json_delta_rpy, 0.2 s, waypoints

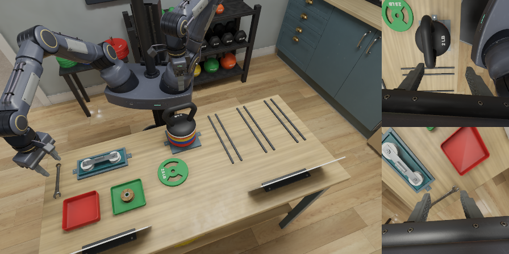R 622 -220 219, 0 0 -100, 99 -17 0, 54. L 277 200 324, 0 0 -100, -96 -28 0, 75. Base. Camera 965 311 874, -63 -7 -77, -7 100 -3

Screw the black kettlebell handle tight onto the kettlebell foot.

{"done": true}
